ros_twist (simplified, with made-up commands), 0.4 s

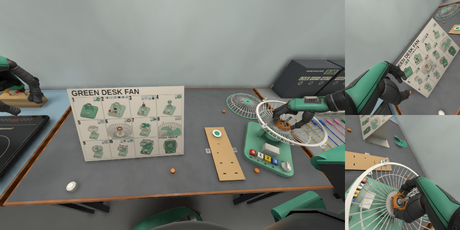R 292 -582 145, -1 0 -100, 85 53 0, 41, tips 16 17 124, 24 74 125, 7 73 126, -10 43 56, -22 42 51. L 416 221 340, 0 0 -100, -82 57 0, 26, tips 15 -27 124, 24 -67 125, 6 -67 125, -10 -40 66, -21 -39 59. Base. Camera 120 -25 529, 65 -23 -72, -30 -95 3

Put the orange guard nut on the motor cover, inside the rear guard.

right_twist: {linear: {x: 0.002, y: -0.001, z: -0.004}, angular: {x: 0.00, y: -0.01, z: -1.52}}
right_gripper: {position: 0.027}
right_thumb: {thumb_x: -0.006, thumb_y: -0.001, thumb_z: 0.001}
right_index: {index_x: 0.000, index_y: 0.000, index_z: 0.000}
right_middle: {middle_x: 0.000, middle_y: 0.000, middle_z: 0.000}
right_ring: {ring_x: 0.000, ring_y: 0.000, ring_z: 0.000}
right_little: {little_x: 0.000, little_y: 0.000, little_z: 0.000}
left_twist: {linear: {x: 0.000, y: 0.000, z: 0.000}, angular: {x: 0.00, y: 0.00, z: 0.00}}
left_gripper: {position: 0.025}
left_thumb: {thumb_x: 0.000, thumb_y: 0.000, thumb_z: 0.000}
left_index: {index_x: 0.000, index_y: 0.000, index_z: 0.000}
left_middle: {middle_x: 0.000, middle_y: 0.000, middle_z: 0.000}
left_ring: {ring_x: 0.000, ring_y: 0.000, ring_z: 0.000}
left_little: {little_x: 0.000, little_y: 0.000, little_z: 0.000}
cmd_vel: {linear: {x: 0.000, y: 0.000}, angular: {z: 0.000}}
